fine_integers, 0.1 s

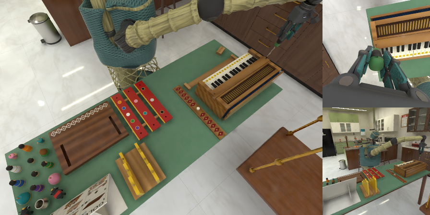R 969 -77 317, -1 1 -100, -92 -40 1, 30. Base. Camera 481 -998 890, -12 47 -87, 97 23 -1
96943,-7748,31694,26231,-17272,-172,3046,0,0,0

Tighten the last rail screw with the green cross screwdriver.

96871,-7743,31364,21549,-22798,-10,0,6,6,1
